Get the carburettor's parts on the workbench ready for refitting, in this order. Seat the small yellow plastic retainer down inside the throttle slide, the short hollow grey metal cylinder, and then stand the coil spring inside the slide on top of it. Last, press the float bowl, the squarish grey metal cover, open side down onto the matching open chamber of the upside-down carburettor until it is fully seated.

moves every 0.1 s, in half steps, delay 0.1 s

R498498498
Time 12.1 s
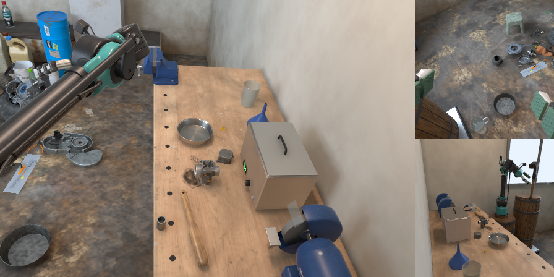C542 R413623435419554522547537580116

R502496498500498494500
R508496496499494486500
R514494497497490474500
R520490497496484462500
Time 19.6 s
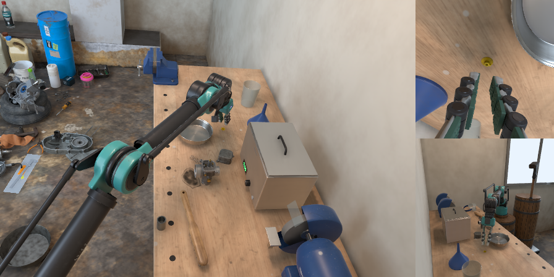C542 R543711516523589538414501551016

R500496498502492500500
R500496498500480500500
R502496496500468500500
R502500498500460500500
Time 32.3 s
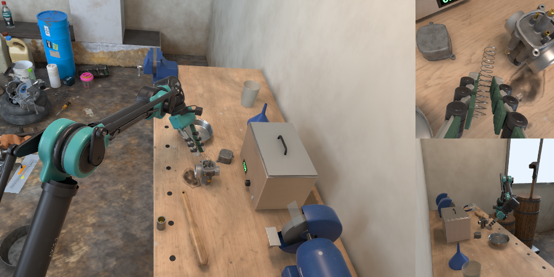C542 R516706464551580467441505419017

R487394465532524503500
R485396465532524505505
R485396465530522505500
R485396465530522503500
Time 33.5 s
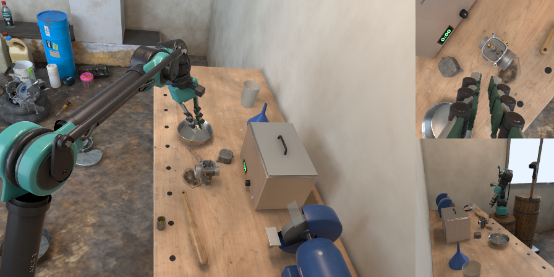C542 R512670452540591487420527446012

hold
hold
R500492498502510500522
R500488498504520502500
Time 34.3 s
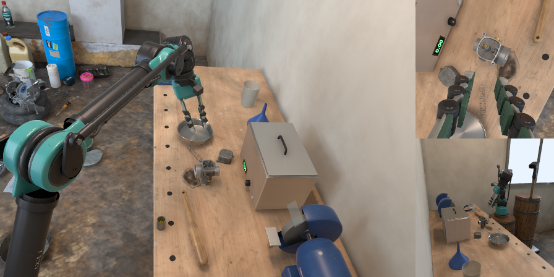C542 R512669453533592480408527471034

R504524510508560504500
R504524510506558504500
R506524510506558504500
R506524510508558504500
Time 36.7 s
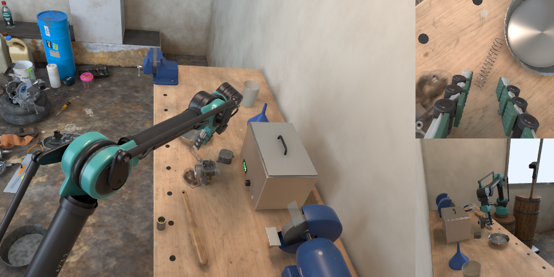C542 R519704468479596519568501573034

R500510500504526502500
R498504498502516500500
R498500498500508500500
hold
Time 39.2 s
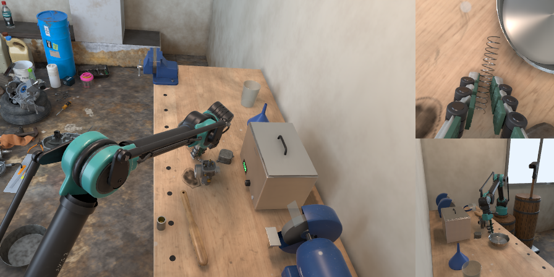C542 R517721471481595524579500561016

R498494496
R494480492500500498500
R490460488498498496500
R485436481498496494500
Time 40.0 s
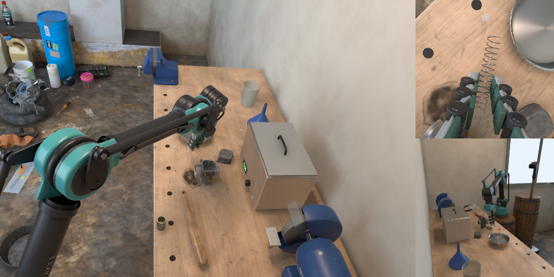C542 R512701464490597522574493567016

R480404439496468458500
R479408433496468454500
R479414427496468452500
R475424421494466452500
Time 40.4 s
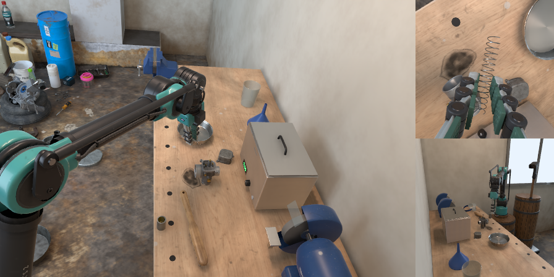C542 R508682451516597519552475582016

R472434413494464452500
R470448405494466452500
R466462399496466452500
R466478395494466452500
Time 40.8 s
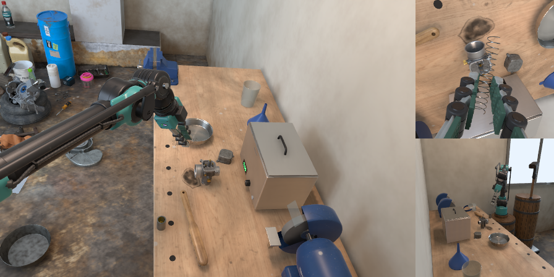C542 R502669432543587523519466592016

R466490395494466452500
R468508399494468452500
R468526405494466452500
R470548411494466454500
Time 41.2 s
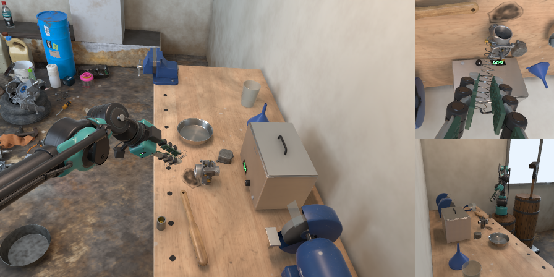C542 R495669410564569534483470594016

R471562419496466454500
R473572427496468454500
R477578435494470458500
R482574451493472464500
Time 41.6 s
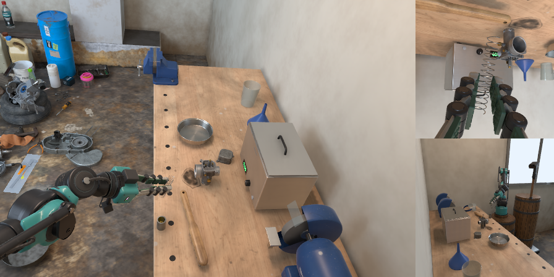C542 R490683394574546549452485586016

R487564465495476470500
R493548482497484478500
R496530494496490488500
R498512502498496496500
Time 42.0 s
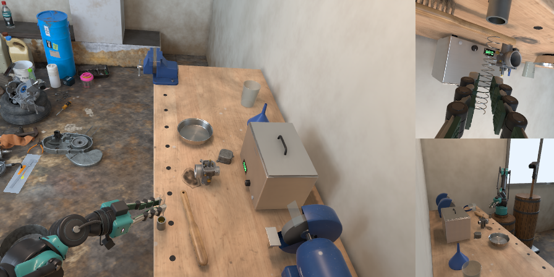C542 R487696387574531560437499578016

R498502500
hold
R500498500
hold
hold
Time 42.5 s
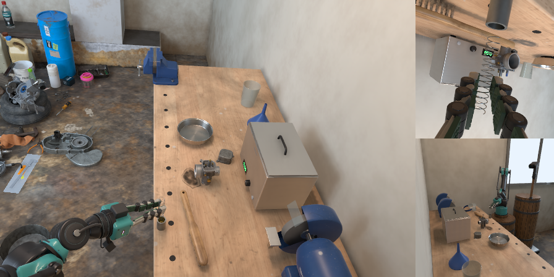C542 R487697387573531560437500577016

R500500502
hold
hold
hold
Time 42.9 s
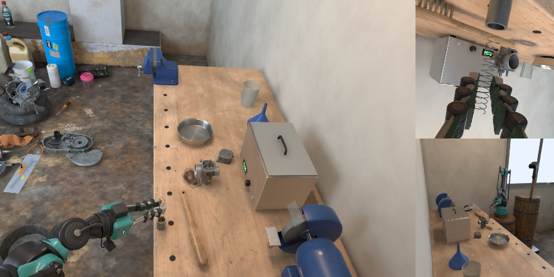C542 R487697388573531560437500577016

R500506500
R502516500
R502520502
R500518502
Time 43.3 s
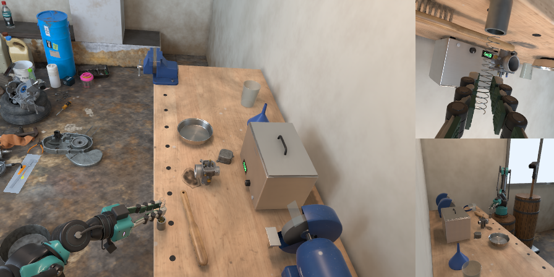C542 R488699387573531560437500577016

R498520500
R498522500
R500522500
R500518500498500500524
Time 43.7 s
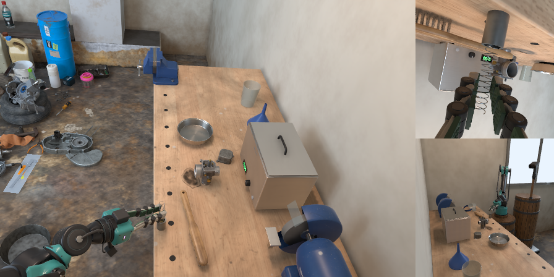C542 R488704388574531560437500577016

R500510500
R498502500500500500500
hold
hold
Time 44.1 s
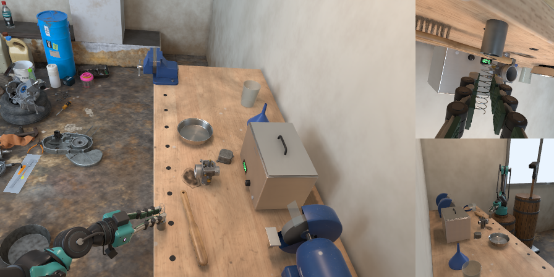C542 R488706388574531560437500577016

hold
hold
hold
R500498500
hold
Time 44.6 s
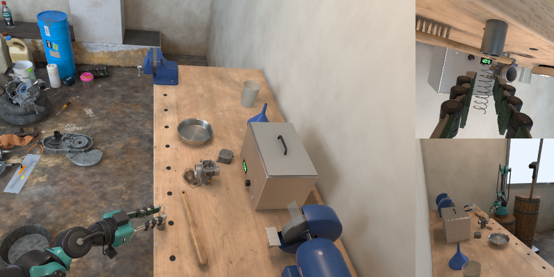C542 R488706388574531560437500577030

hold
hold
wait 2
R492496494
R483494487
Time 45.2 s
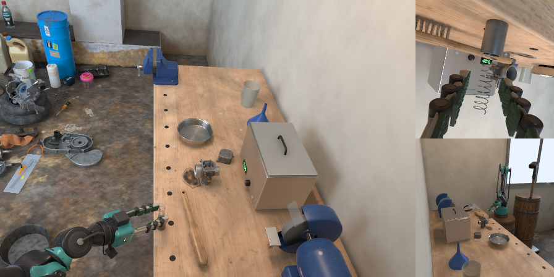C542 R488706388574531560437500577040

R473492479
R467490475
R465490471
R467488475500500502535
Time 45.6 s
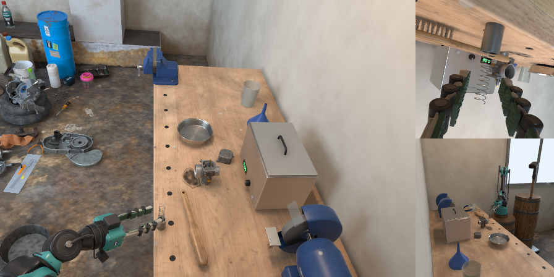C542 R482705383574531560437500577040

R475476487496500506500
R484458501494500508500
R509446530492500512500
R536440557489502514500
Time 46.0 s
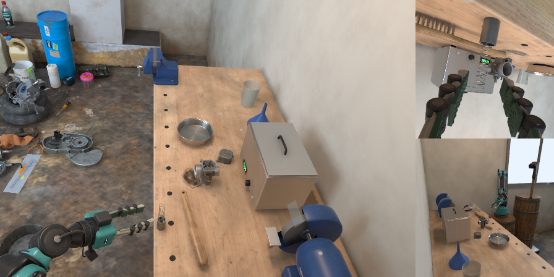C542 R478699381572537559437500578049

R551438576489502514500
R553442578489502514500
R555450578489502514500
R555458580489502516500
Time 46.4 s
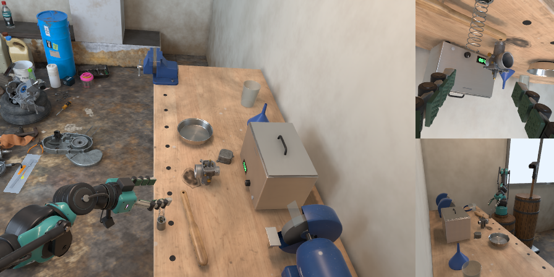C542 R488686397568549554438499579075

R557468582487502516500
R559476586487502514500
R561484587489502514500
R561488587489502516500
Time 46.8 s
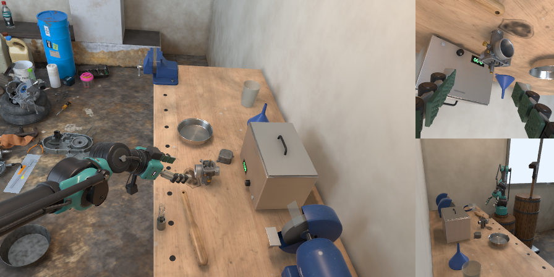C542 R501680415563562548440500580075

R561490587489502516500
R561492587489502514500
R561498587489502514500
R561508587489500516500
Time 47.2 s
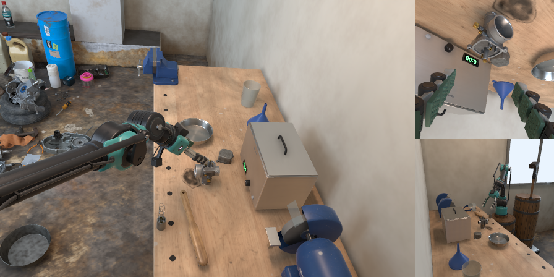C542 R514679433556572541441499581075

R559518584489502516500
R557526580489502516500
R555536578489502514500
R555546576489502514500
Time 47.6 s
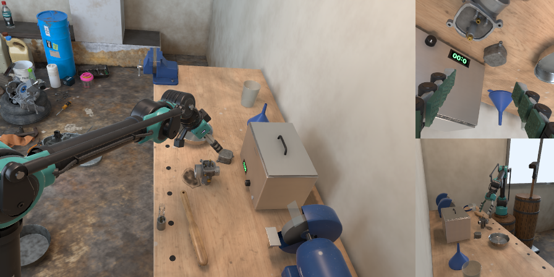C542 R527684451547582534442499581075

R551552574489502516500
R547556566489500516500
R536558548492500512500
R525556527494502510500
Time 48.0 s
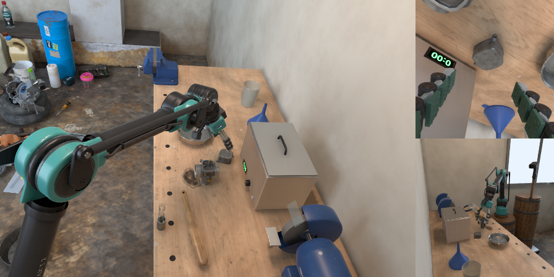C542 R538697467538589526443500582075

R512542512496502508500
R504526504496500504500
R500508500
R498500498
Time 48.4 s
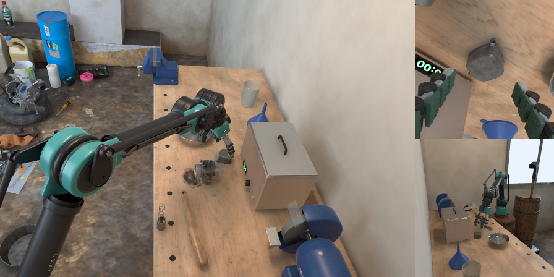C542 R541705470534591523444501583075

hold
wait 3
R498494496
hold
R498494496
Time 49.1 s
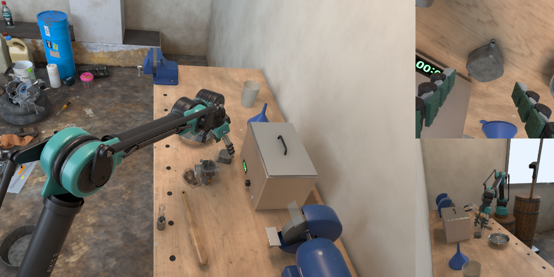C542 R541705469534591523443501583075

hold
hold
hold
R502508500500502500500
R506524504500504500500
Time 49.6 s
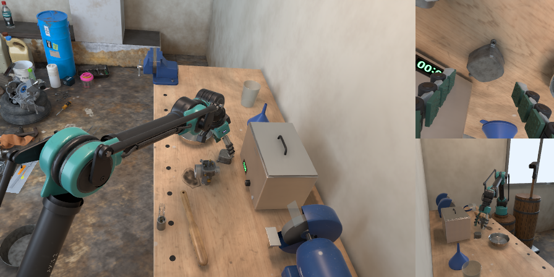C542 R541705469534591523444501583075

R510538506500506500500
R512544508500506500500
R512540506
R508534504500502500500
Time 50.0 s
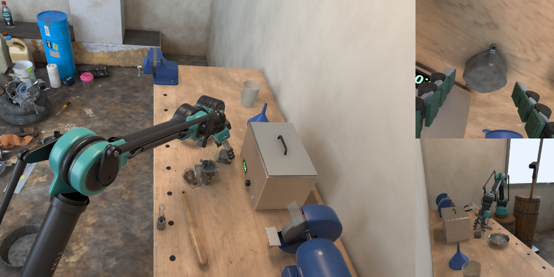C542 R543714471535591521447501585075

R506522502
R504514502500500500460
R502506500500500500460
R498500498502500500460
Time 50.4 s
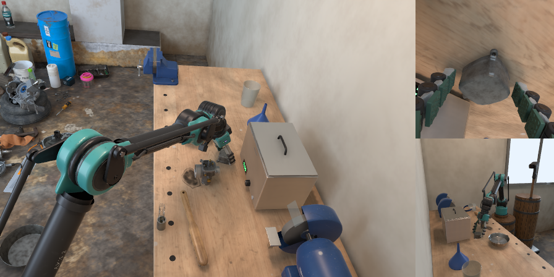C542 R545719472535591521447501585075

hold
R498496498500500500460
R500496498500500500460
R498496498500500500490
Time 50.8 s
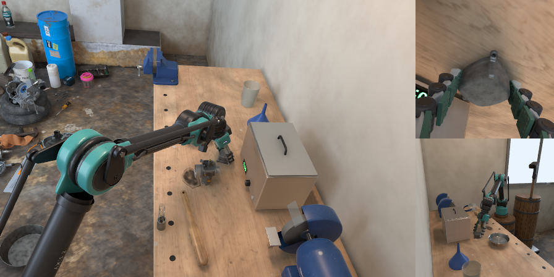C542 R545720472535591521447500585060

R498496498500500500490
R498496498500500500490
hold
R500494498500502500500
R500480498500508500500
R498464498500518500500
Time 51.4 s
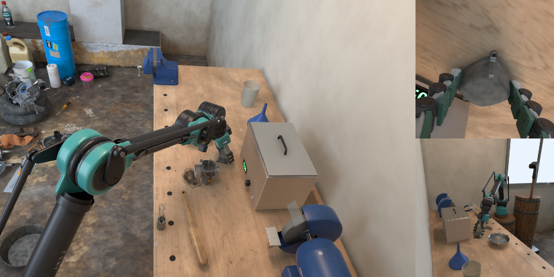C542 R545719472535591521448500585060

R498444498500530500500
R498428496500538500500
R494420492500546500500
R488422488500554498500
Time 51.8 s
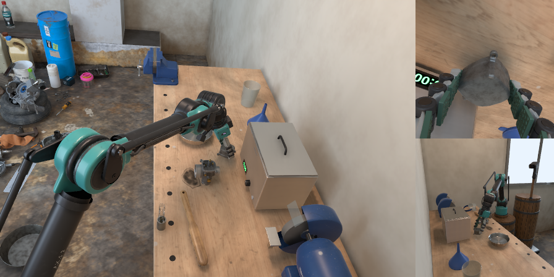C542 R545709472538592513466500594060

R481432483500556498500
R477442481500556498500
R475446477500556500500
R473448477500554500500
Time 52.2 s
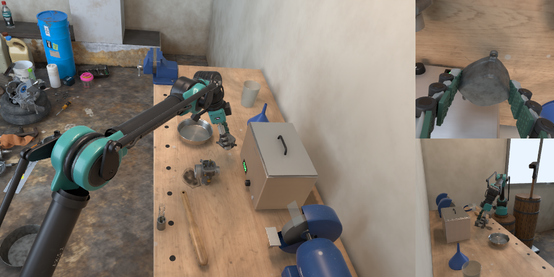C542 R541695469540591498505500600060

R473448477500554500500
R475452479500552500500
R477466479498546500500
R477480481498536500500
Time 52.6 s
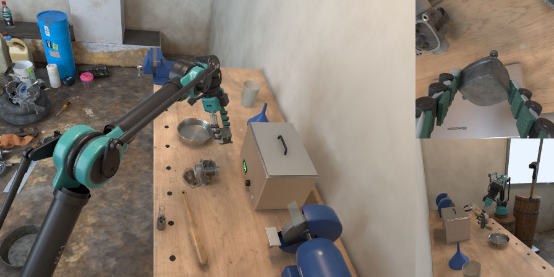C542 R536685465536592483544500590060

R483490485500524500500
R488496490500514500500
R494500494
R496498498500502500500
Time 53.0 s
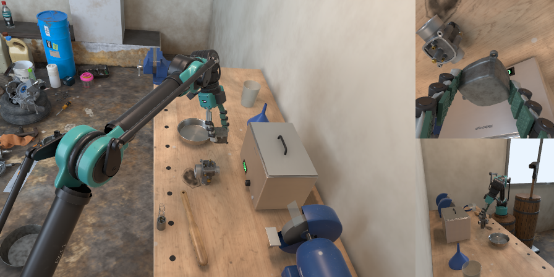C542 R532683462532591475561500579060

hold
hold
R493500484
R487504465
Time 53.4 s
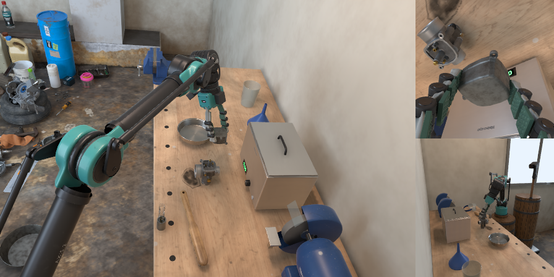C542 R532683462532591475562500579060

R482506445
R477510433
R475512427
R475514429
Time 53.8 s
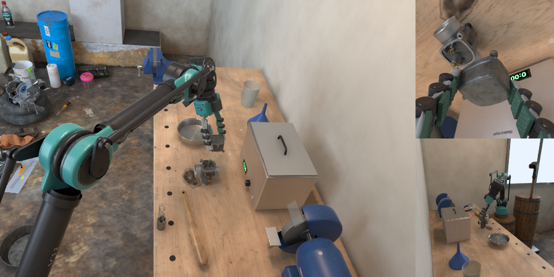C542 R529685452532591475561500579060

R482522449
R491532474498502500500
R496532490
R498524496
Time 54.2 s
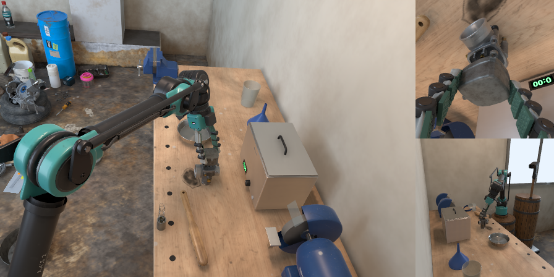C542 R525691441532591475562500579060

R500516498
R500512498
R498510498
R498508498
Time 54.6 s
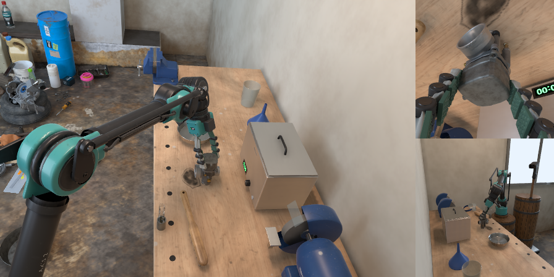C542 R525696441532591474562500579060

R500506498
R500508498
hold
R498510496
R498510496500500502500
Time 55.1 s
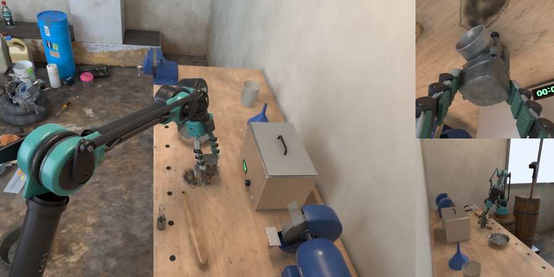C542 R525697441532591475562500579060

hold
hold
R500504498
R500500496500500502525
R498500496
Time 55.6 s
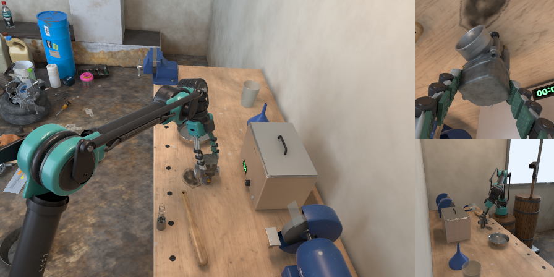C542 R525697441532591474562500579060

hold
hold
hold
hold
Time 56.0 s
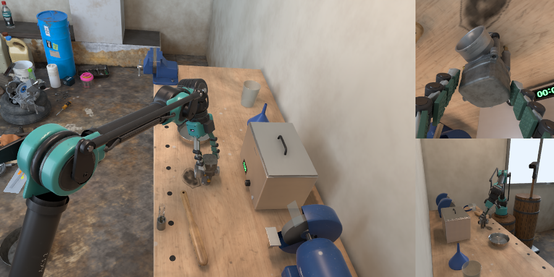C542 R525697441532591475562500579071

hold
hold
R498494500
R496482502
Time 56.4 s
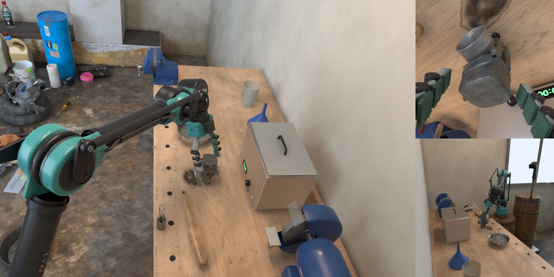C542 R525697441532591475562500579085

R492468504
R484450503
R478434505
R474424505
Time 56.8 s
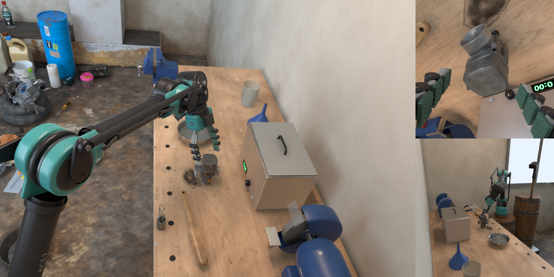C542 R523690442532591475562500579085

R472420505
R474428501
R478442499
R486460499
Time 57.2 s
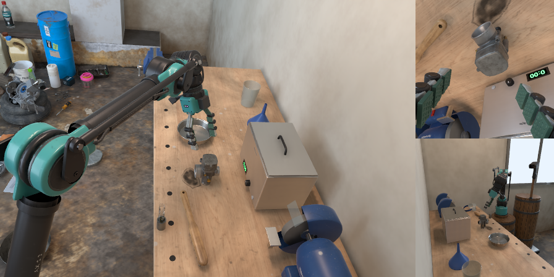C542 R518675443532591475562500579085

R490474500
hold
R498494498
hold
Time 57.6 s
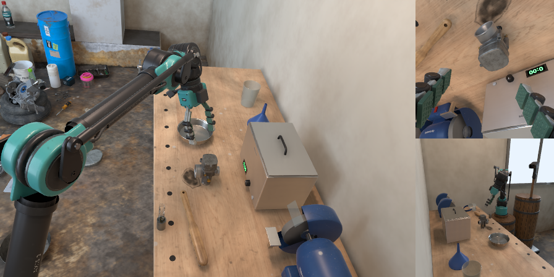C542 R516671443532591475562500579085

hold
hold
hold
hold
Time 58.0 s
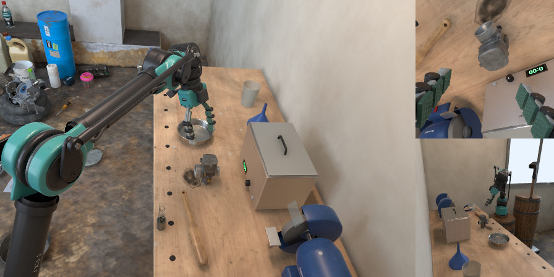C542 R516670443532591475562500579085

hold
hold
hold
hold
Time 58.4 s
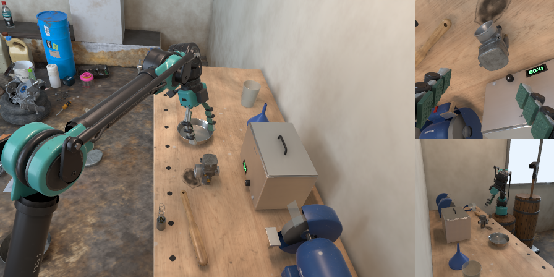C542 R516670443532591475562500579085

done
